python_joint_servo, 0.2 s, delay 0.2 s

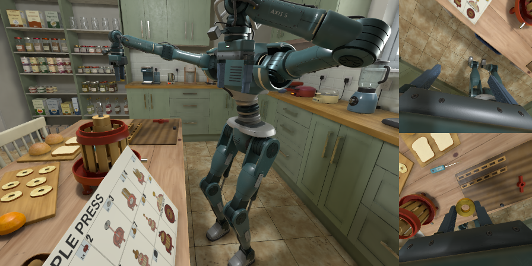R joints 107 47 -95 58 -85 102 -135, 560 -408 385, 1 -1 -100, -56 -83 0, 42. L joints 126 73 -97 122 114 -107 52, 329 306 420, 0 0 -100, 0 -100 0, 110. Torso joints 462. Base. Camera 686 777 490, -44 -82 -35, -89 46 2
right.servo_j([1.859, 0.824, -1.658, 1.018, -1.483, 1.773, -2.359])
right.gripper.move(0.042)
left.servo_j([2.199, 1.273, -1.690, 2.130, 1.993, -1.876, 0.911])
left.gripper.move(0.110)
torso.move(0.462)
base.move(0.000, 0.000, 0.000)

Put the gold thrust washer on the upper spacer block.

right.servo_j([1.861, 0.826, -1.658, 1.024, -1.483, 1.774, -2.356])
right.gripper.move(0.032)
left.servo_j([2.200, 1.276, -1.690, 2.131, 1.993, -1.876, 0.910])
base.move(-0.004, -0.012, 0.150)
